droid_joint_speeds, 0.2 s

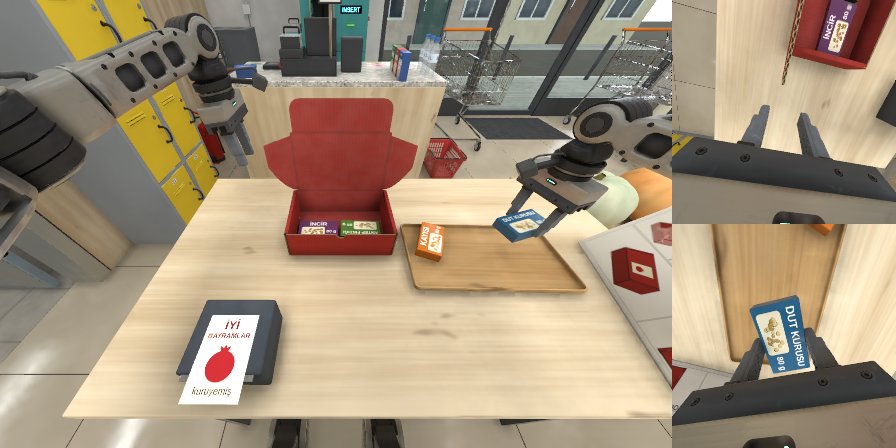R joints 81 66 -80 85 86 -92 -89, 467 -411 101, 1 0 -100, 95 31 1, 56. L joints 94 23 -80 45 91 -98 -68, 601 210 185, 0 -13 -99, -100 1 0, 40. Torso joints 364. Base. Head 0 45. Camera 121 0 439, 71 0 -71, 0 -100 0

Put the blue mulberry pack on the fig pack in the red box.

[0.21, -0.27, 0.17, 0.26, 0.06, -0.38, 0.66, 0.54, 0.00, 0.01, 0.00, 0.01, 0.00, 0.00, 0.00, 0.63, 0.000, 0.000, 0.000, 0.00, 0.00, 0.00]
